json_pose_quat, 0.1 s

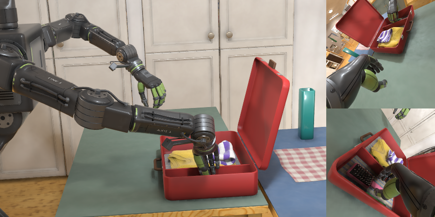R 609 -221 44, 19 4 -98, -4 100 3, 32, tips 15 24 125, 21 69 126, 4 72 126, -12 70 121, -28 72 109. L 457 256 145, 8 -1 -100, -75 66 -6, 30, tips 15 -24 124, 21 -69 125, 4 -70 125, -12 -70 122, -28 -72 109. Base. Camera 456 -1636 672, 2 96 -28, 100 -4 -5
{"right": {"position": [0.609, -0.221, 0.044], "rotation": [0.098, -0.020, 0.995, 0.017], "gripper": 0.032, "thumb": [0.015, 0.024, 0.125], "index": [0.021, 0.069, 0.126], "middle": [0.004, 0.072, 0.126], "ring": [-0.012, 0.070, 0.121], "little": [-0.028, 0.072, 0.109]}, "left": {"position": [0.457, 0.256, 0.145], "rotation": [0.033, -0.410, 0.911, -0.019], "gripper": 0.030, "thumb": [0.015, -0.024, 0.124], "index": [0.021, -0.069, 0.125], "middle": [0.004, -0.070, 0.125], "ring": [-0.012, -0.070, 0.122], "little": [-0.028, -0.072, 0.109]}, "base": [0.000, 0.000, 0.000]}

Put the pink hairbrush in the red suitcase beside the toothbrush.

{"right": {"position": [0.609, -0.222, 0.056], "rotation": [0.098, -0.021, 0.995, 0.012], "gripper": 0.031, "thumb": [0.016, 0.024, 0.125], "middle": [0.004, 0.071, 0.125]}, "left": {"index": [0.021, -0.070, 0.125], "middle": [0.004, -0.070, 0.126], "ring": [-0.012, -0.070, 0.121], "little": [-0.027, -0.072, 0.109]}}
